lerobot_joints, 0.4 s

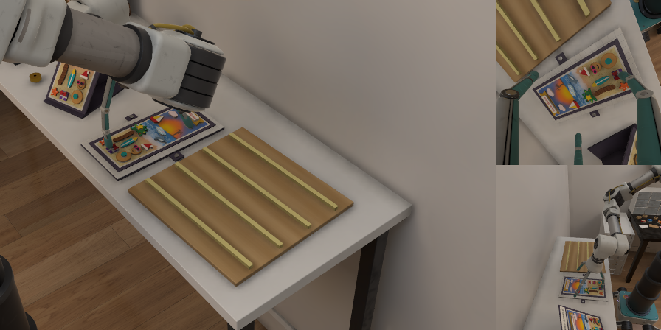R joints 56 4 -102 94 41 -82 -24, 451 166 53, 23 1 -97, -54 84 -11, 175, tips 0 -96 200, 84 50 200, -83 48 200. Torso joints 533. Base. Camera -70 -912 925, 45 62 -65, 81 -59 0
{"j1.pos": 55.8, "j2.pos": 3.5, "j3.pos": -101.9, "j4.pos": 93.8, "j5.pos": 41.2, "j6.pos": -81.7, "j7.pos": -24.3, "grip.pos": 100, "thumb_x.pos": 0.0, "thumb_y.pos": -96.4, "thumb_z.pos": 199.7, "index_x.pos": 83.9, "index_y.pos": 49.8, "index_z.pos": 199.5, "middle_x.pos": -83.5, "middle_y.pos": 48.2, "middle_z.pos": 199.7, "t1.pos": 532.8, "forward.pos": 0.0, "left.pos": 0.0, "turn_left.pos": 0.0}

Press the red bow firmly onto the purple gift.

{"j1.pos": 56.4, "j2.pos": 3.3, "j3.pos": -101.3, "j4.pos": 92.5, "j5.pos": 41.9, "j6.pos": -81.2, "j7.pos": -25.5, "grip.pos": 100, "thumb_x.pos": 0.0, "thumb_y.pos": -96.3, "thumb_z.pos": 199.7, "index_x.pos": 83.3, "index_y.pos": 48.5, "index_z.pos": 199.6, "middle_x.pos": -83.7, "middle_y.pos": 48.4, "middle_z.pos": 199.5, "t1.pos": 532.8, "forward.pos": 0.0, "left.pos": -0.1, "turn_left.pos": 0.0}
